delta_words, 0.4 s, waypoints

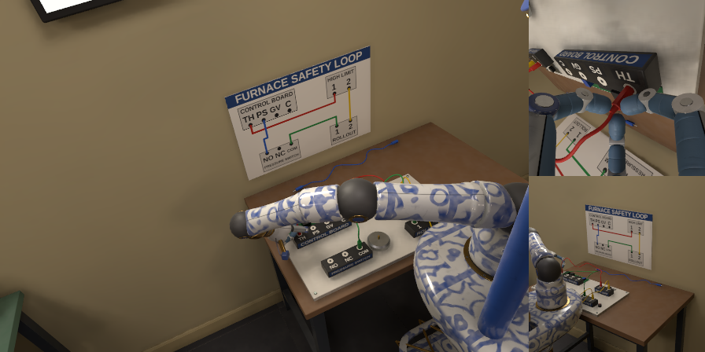R -58 874 771, 53 70 47, -82 29 49, 13, tips 0 -15 132, 12 7 131, -12 7 132. Base. Camera 947, -12 63 77, 98 19 0

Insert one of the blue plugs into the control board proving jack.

R up 48 away 1 open 12t500493501i507504501m493504501 B500500500
